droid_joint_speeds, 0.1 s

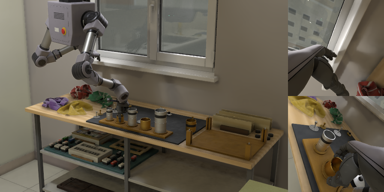R joints -46 24 116 52 -43 -60, 156 -283 57, 0 0 -100, 64 77 0, 61, tips 15 9 124, 24 85 125, 5 85 125, -12 41 61, -27 38 56. L joints -22 24 139 155 72 -163, 380 337 285, 21 55 -81, -94 -10 -31, 96, tips 15 12 123, 26 -105 124, 5 -106 125, -16 -106 122, -40 -102 103. Torso joints 646. Base. Camera -1422 -2331 970, 63 72 -28, 76 -65 1

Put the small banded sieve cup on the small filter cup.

[0.00, 0.00, 0.00, 0.00, 0.00, 0.00, 0.35, 0.000, 0.000, 0.000, 0.000, 0.000, 0.000, 0.000, 0.000, 0.000, 0.000, 0.001, 0.014, 0.000, 0.000, 0.000, 0.00, 0.00, 0.00, 0.00, 0.00, 0.00, 0.00, 0.000, 0.000, 0.000, 0.000, 0.000, 0.000, 0.000, 0.000, 0.000, 0.000, 0.000, 0.000, 0.000, 0.000, 0.000, 0.000, 0.000, 0.000, 0.00]
